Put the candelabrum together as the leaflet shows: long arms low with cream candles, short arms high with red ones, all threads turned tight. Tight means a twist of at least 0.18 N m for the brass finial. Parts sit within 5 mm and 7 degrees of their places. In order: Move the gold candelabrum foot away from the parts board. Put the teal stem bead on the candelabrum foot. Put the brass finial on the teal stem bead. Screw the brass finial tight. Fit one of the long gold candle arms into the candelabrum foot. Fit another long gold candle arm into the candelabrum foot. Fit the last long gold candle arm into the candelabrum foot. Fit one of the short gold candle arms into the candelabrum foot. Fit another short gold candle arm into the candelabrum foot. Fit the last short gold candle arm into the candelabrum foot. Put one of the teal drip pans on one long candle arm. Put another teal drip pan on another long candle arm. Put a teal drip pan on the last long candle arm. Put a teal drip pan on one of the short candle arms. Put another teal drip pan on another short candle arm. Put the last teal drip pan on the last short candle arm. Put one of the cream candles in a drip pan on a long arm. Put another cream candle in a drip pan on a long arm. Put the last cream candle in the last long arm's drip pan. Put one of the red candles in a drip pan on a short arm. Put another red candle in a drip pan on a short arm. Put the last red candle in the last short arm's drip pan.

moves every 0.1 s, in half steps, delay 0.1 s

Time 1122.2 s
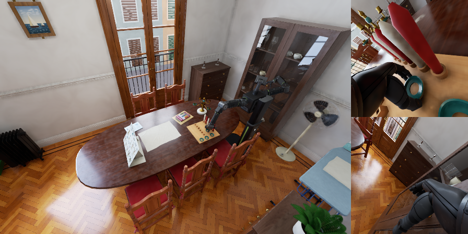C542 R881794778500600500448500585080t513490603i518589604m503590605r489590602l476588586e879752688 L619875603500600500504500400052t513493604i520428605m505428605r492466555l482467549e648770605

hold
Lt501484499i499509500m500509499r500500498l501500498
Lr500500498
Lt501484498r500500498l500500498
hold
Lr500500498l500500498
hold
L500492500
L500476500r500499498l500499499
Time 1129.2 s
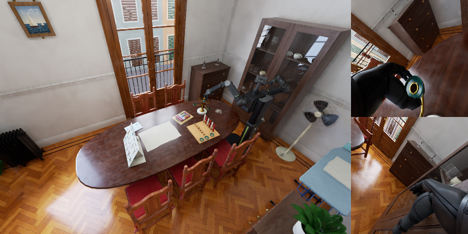C542 R881795779500600500448500585080t513490603i518589604m503590605r489590602l476588586e879752688 L629835739499600495512496401050t513492604i520429606m505429605r491464547l482465543e685746698

L500512496
L500522496e498518510
L498528496
L498522496
L498514496
hold
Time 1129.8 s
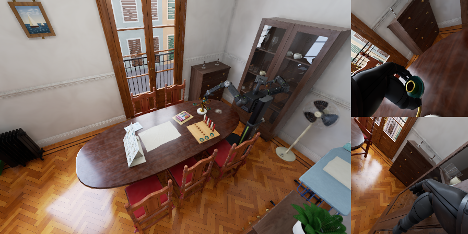C542 R881795779500600500448500585080t513490603i518589604m503590605r489590602l476588586e879751688 L629839739499600495512495401050t513492604i520429606m505429605r491464547l482465543e684749699

hold
Lt501488499i500507499m500506499
Lt500496500i500502500m500502500
Lt500501500i500499500m500499500
Lt500501500i500499500m500499500
Lt500502500i500498500m500498500
L500500498t500502500i500498500m500498500
Lt500506500i500494500m500495500r500500501l500501501
Li500495500m500495500r500502503
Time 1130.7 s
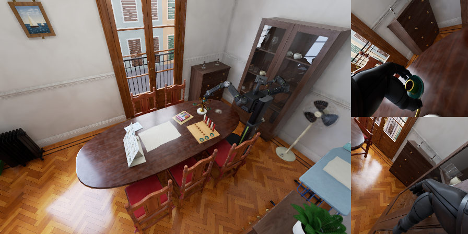C542 R881795779500600500448500585080t513490603i518589604m503590605r489590602l476588586e879751688 L629840739499600495512495401057t513495604i520425605m505426605r491464547l482465543e684749699

Li500497500r500501505l500502504
Lr500501503
L500496496r500500502l501502503
L500474496r500500502l501500504
L500452498e510472490
